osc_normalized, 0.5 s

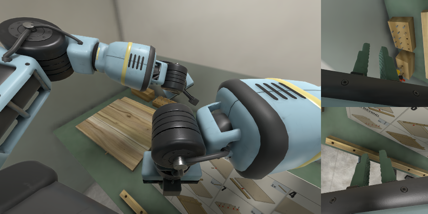R 300 47 182, 1 1 -100, 34 -94 -1, 18. L 666 103 234, 76 1 -65, -46 72 -53, 18. Base. Head 20 40. Camera 194 29 531, 72 26 -64, 34 -94 0

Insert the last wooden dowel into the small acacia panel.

[0.000, 0.000, 0.000, 0.000, 0.000, 0.000, 0.67, 0.199, 0.244, -0.386, 0.403, -0.226, -0.298, 0.66, 0.000, 0.000, 0.000, 0.000, 0.000]
